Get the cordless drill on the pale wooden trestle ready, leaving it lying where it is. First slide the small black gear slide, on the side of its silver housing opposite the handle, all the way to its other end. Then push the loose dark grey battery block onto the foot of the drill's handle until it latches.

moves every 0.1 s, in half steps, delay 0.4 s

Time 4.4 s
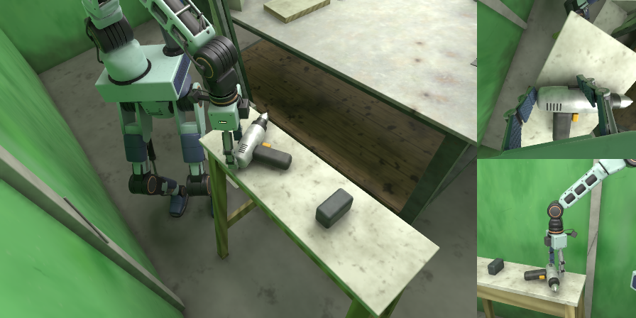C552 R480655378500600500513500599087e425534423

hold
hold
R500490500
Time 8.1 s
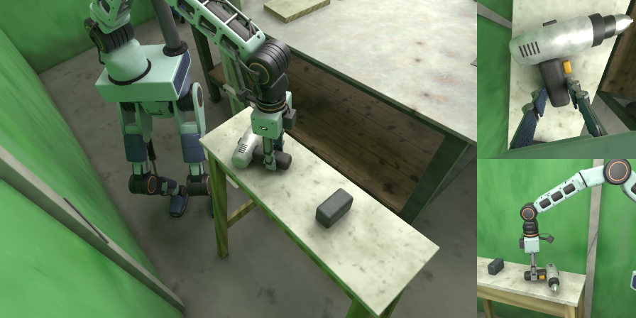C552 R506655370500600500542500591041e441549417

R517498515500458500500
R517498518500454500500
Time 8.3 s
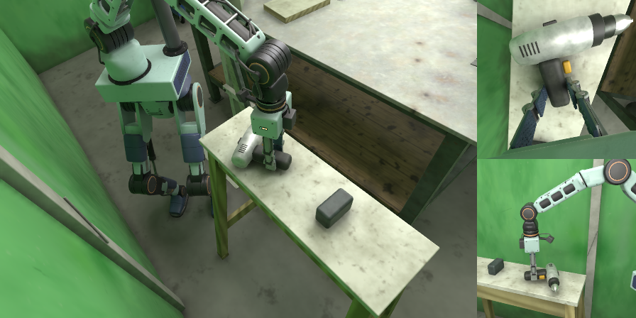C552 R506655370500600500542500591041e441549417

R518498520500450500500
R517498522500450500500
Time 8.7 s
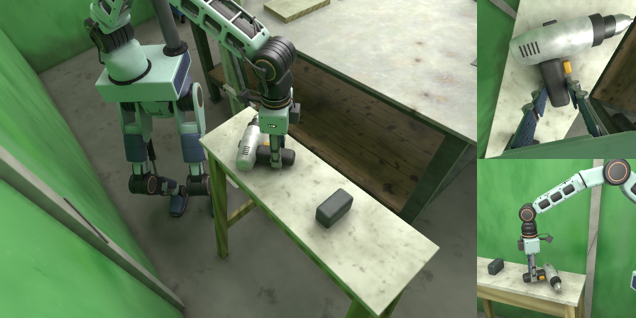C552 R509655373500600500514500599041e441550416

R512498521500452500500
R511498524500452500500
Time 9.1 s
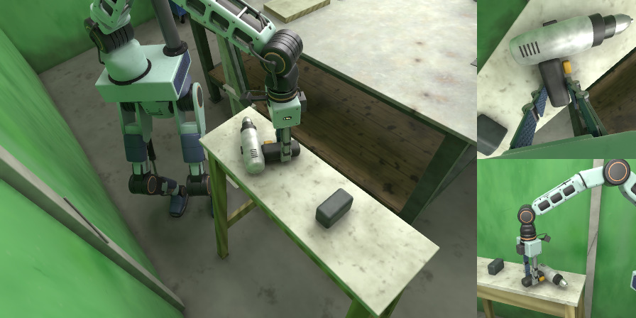C552 R513655378500600500477500597041e441550416

R504498514500466500500
R503498512500476500500
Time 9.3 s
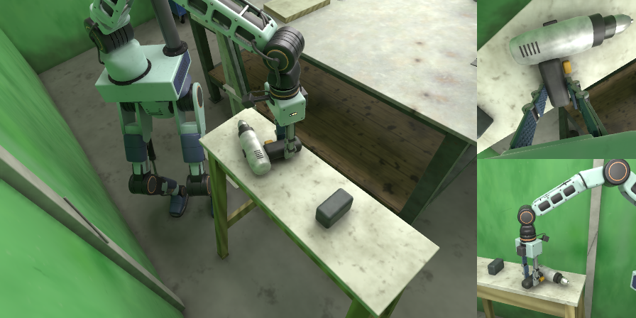C552 R514655381500600500460500592041e441550416

R502498506500488500500
hold
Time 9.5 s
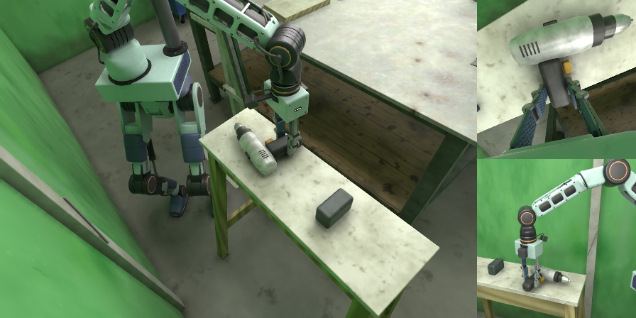C552 R515655383500600500445500584041e441550416

R502498499500498500500
hold
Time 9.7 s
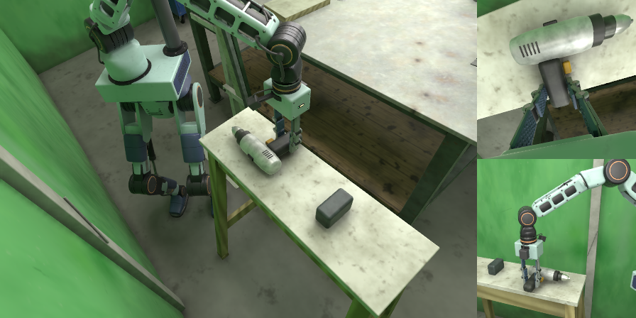C552 R515655384500600500438500578041e441550415

hold
R500498500500500500540
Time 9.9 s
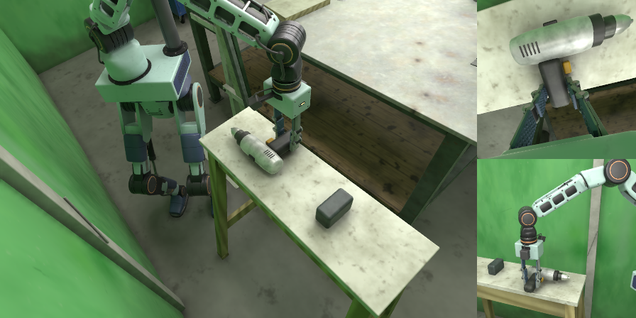C552 R515655384500600500436500577041e441550415

R500498500500500500540
R500500500500500500540
R498502501501500502540
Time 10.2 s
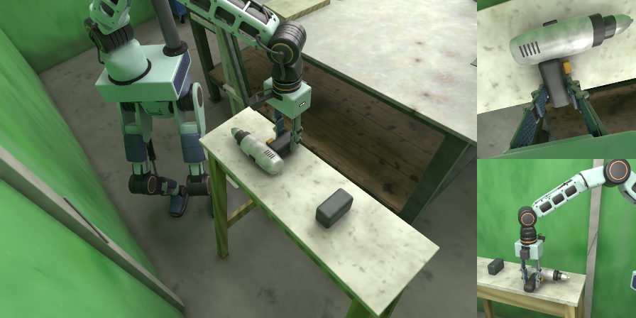C552 R515655384500600500436500577041e441550415

R498502501501500502540
R501500502500500500534
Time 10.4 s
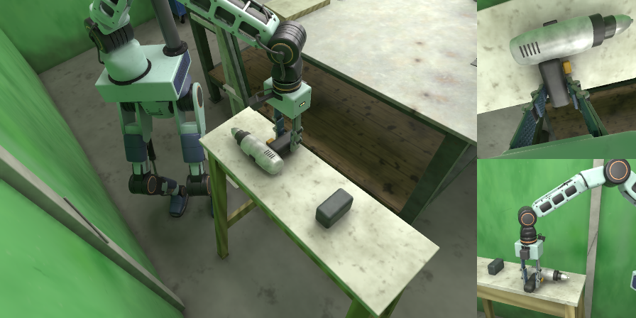C552 R515655384500600500436500577052e441550415

hold
R500500500
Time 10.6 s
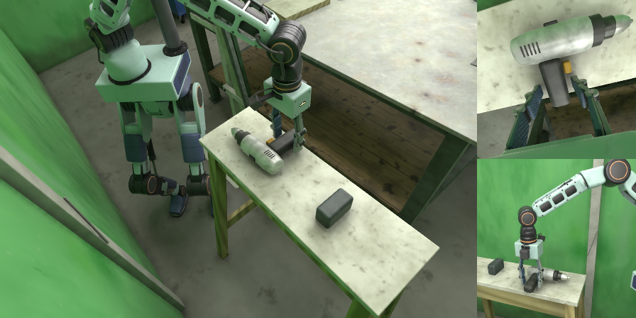C552 R515655384500600500436500577078e441550415

R499496498
R499470498
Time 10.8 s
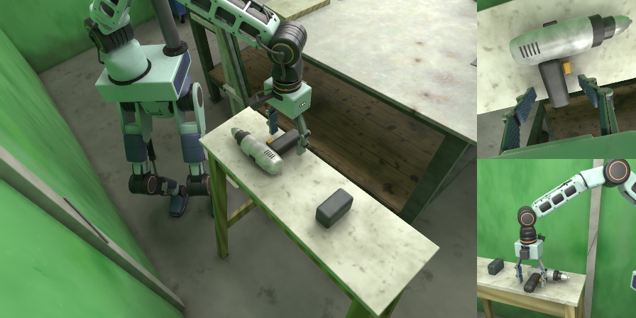C552 R515655384500600500436500577106e441550415

R499440498499502498500
R499430496498520494500
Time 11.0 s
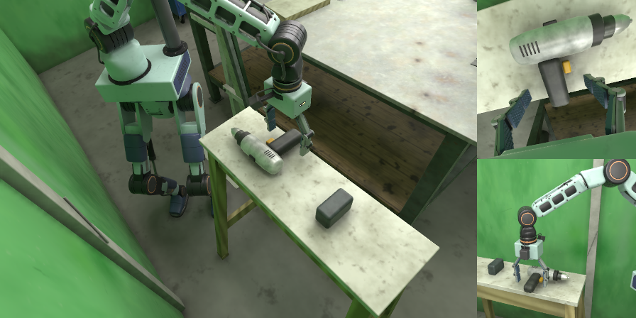C552 R515655384500600500436500577112e441550415

R501436490500540488500
R505446475498550487500
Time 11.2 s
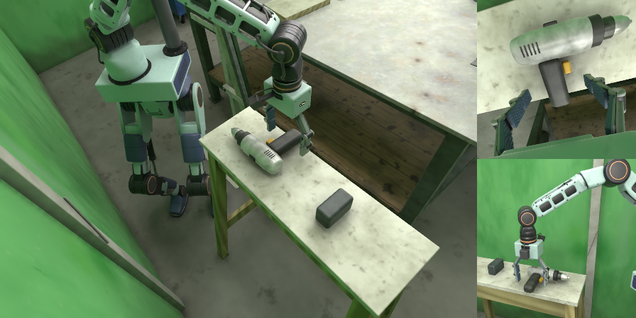C552 R515653384500600500436500577112e440549416

R512454461498552487500
R518472447498552487500
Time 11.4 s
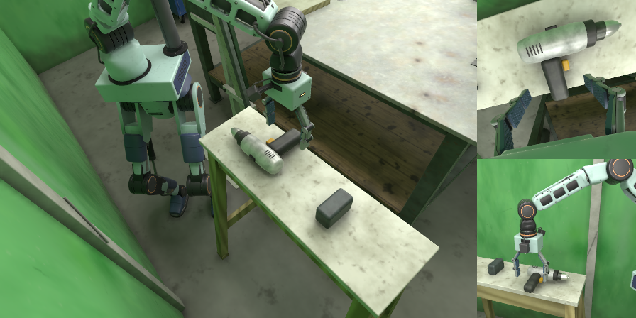C552 R515645384502600499441502581112e438546418

R521490441500550486500
R520498436498550487500
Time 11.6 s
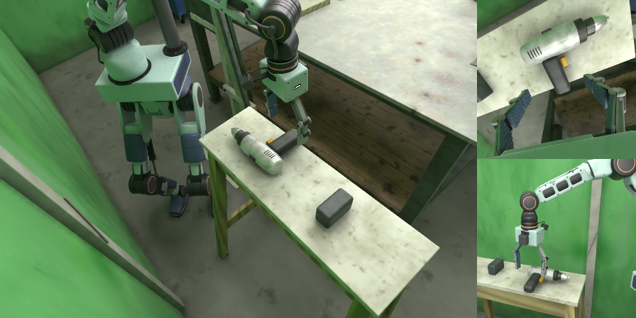C552 R515638382507600498457505590112e435543419

R520500436498550487500
R522502438497552485500
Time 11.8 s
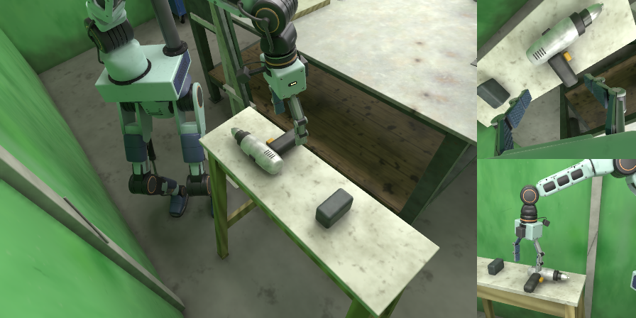C552 R517635376511599496476507597112e435542419

R520502436497550485500
R522500438497550485500
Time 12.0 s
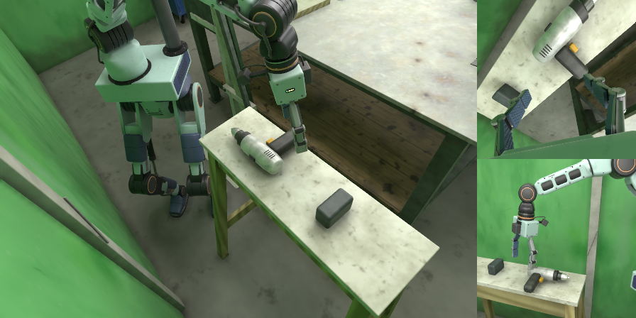C552 R519635369515599493495507600112e436544418

R522500438496550486500
R522502438496550486500
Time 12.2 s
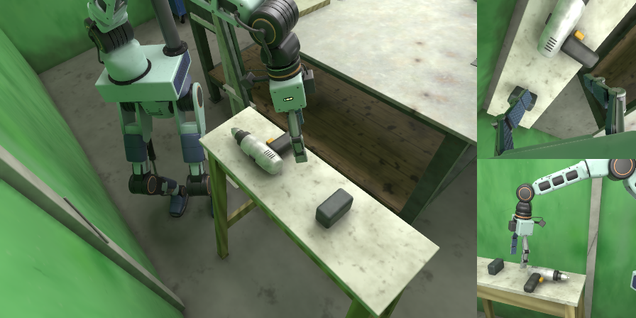C552 R522635362519598489516508598112e437546417

R522504438497550485500
R519512445498546487500
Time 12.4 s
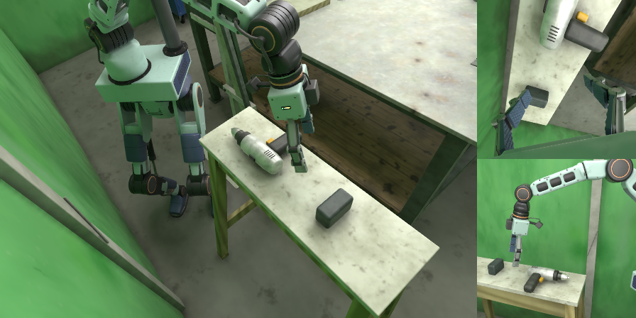C552 R524635355522596485535507594112e439548416

R518518455498540489500
R516524466497530492500
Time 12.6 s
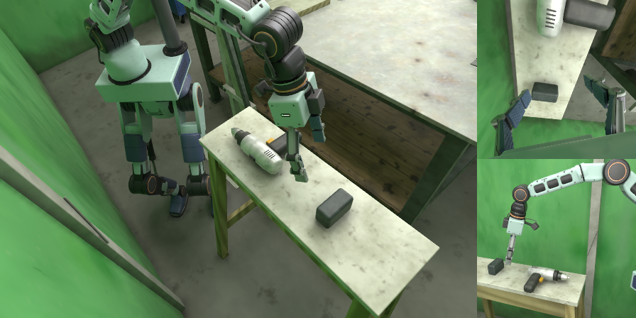C552 R526635349523595480552505585112e442551415

R512526478497518495500
R505518489498508497500
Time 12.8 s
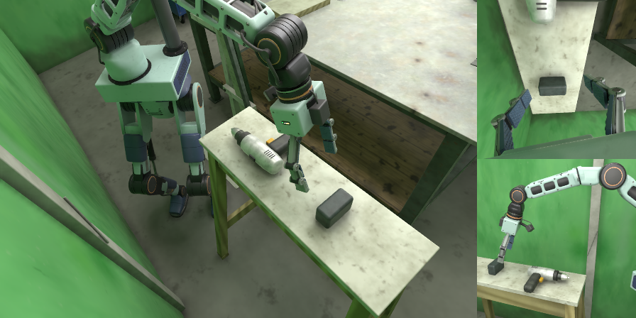C552 R528636342524594476567502575112e444555414

hold
hold
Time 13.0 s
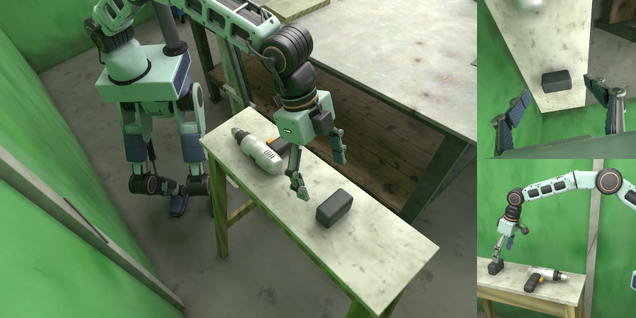C552 R530638339524593472575501566112e447559413

R500500500500500500500
hold
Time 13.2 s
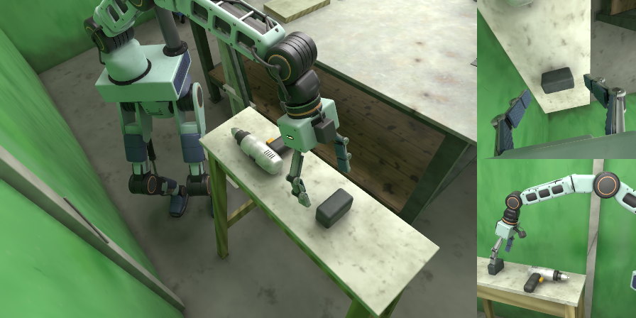C552 R531641337524593471578500563112e448560413

R500504500
R504524495
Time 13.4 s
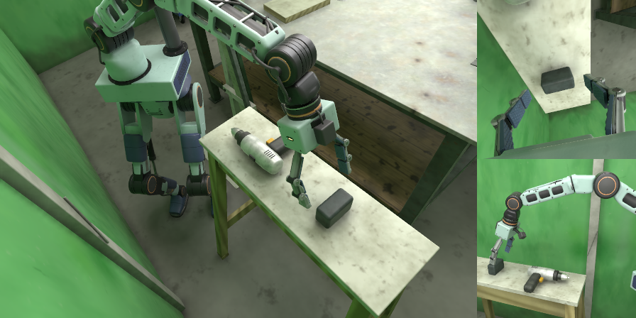C552 R531641337524593471578500563112e448560413

R508546490
R510554486
R508548487
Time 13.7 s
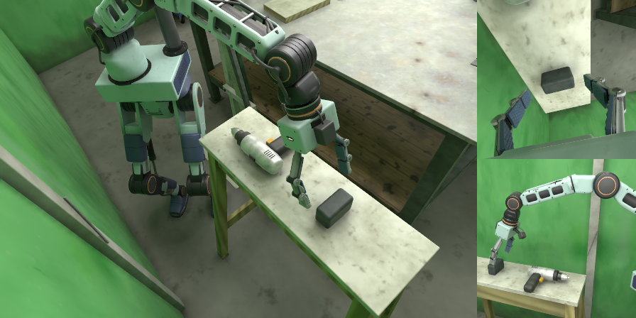C552 R531641337524593471578500563112e448560413

R507538488
R506528491
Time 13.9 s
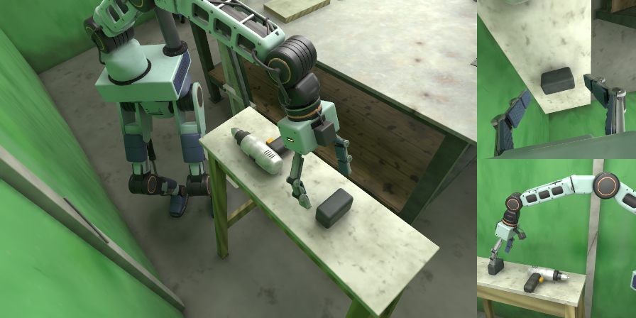C552 R532644337524593471578500563112e449563412

R504516495
hold
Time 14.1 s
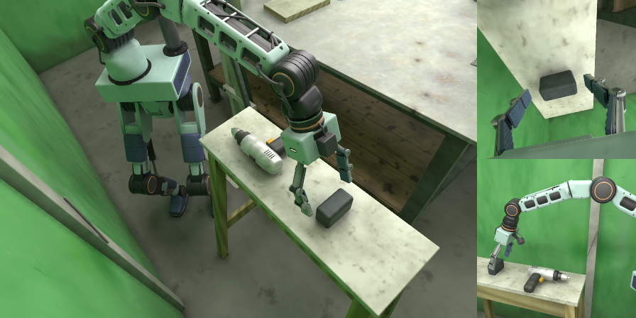C552 R533650335524593471578500563112e451567410

hold
hold
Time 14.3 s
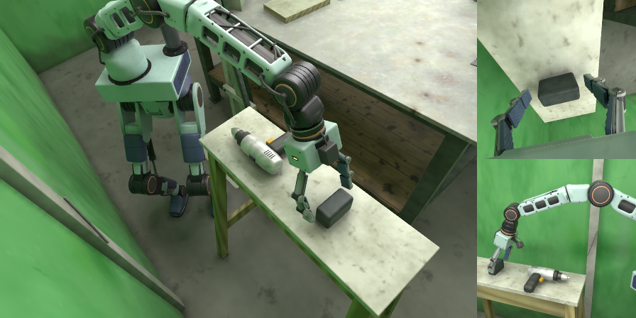C552 R533654334524593471578500563112e452570409

R500500500500502500460
R500500500500502500460
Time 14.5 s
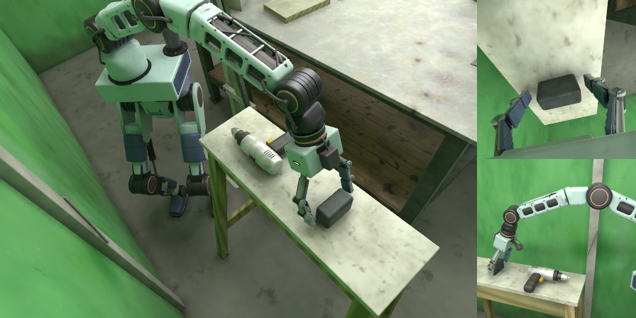C552 R534655333524593471578500563112e452570409

R500500500500500500460
R500500500500500500460
hold
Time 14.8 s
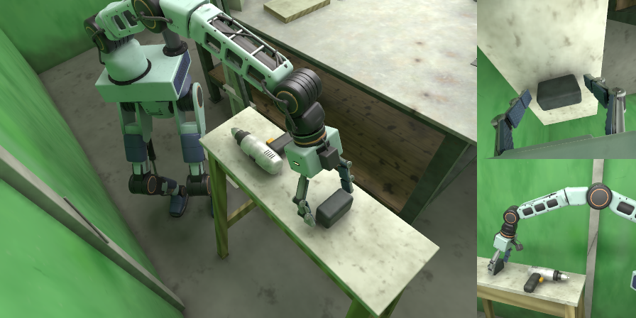C552 R534655333524593471578500563112e452570409

hold
hold
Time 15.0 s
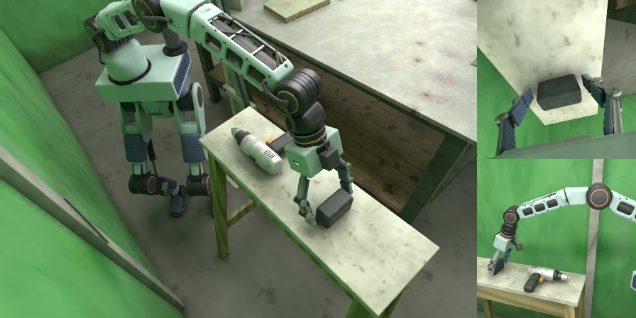C552 R534655333524593470578500562093e452570409

hold
hold
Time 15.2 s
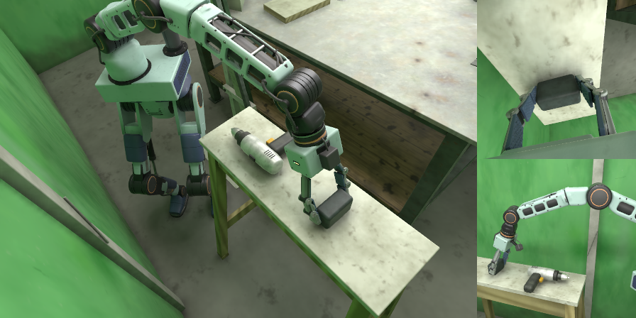C552 R534655334524593471578500562081e452570409

hold
R499474503498494501500
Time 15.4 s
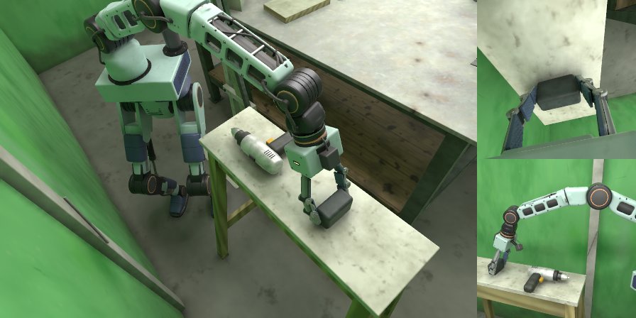C552 R534655334524593470578500562081e452570409

R501450509498486501500
R501438528500472500500
R497450547501460502500
R496466560501454502500
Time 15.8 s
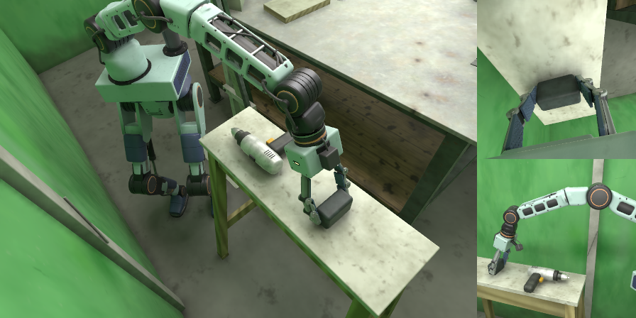C552 R534655334524593471578500563081e452569409

R496480567501454502500
R497492572501452502500
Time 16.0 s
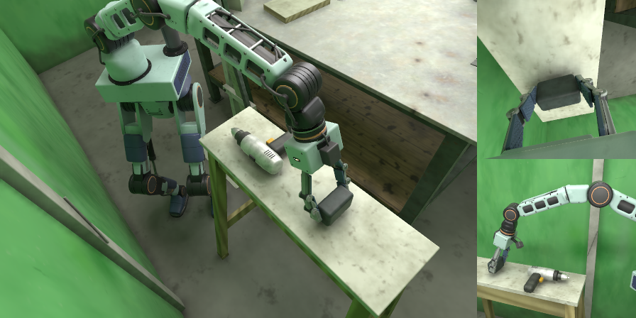C552 R534649335525593472573501568081e449565410

R495496573501452504500
R495498573502452503500
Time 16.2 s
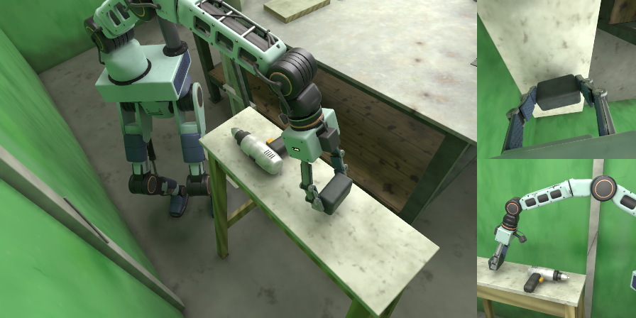C552 R534644341529593476561501579081e445559411

R497498572501452502500e481480503
R494498571501452502500
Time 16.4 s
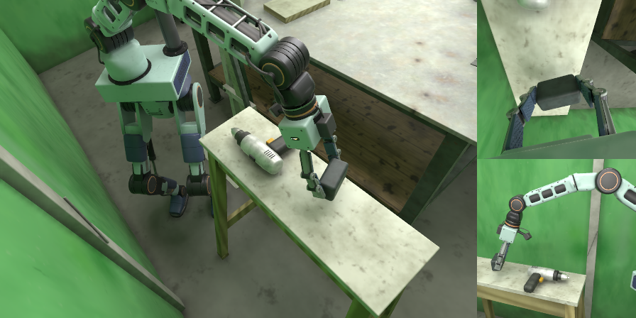C552 R533643348532593482546502589081e441554411

R495496573501454502500
R495498573502452503500
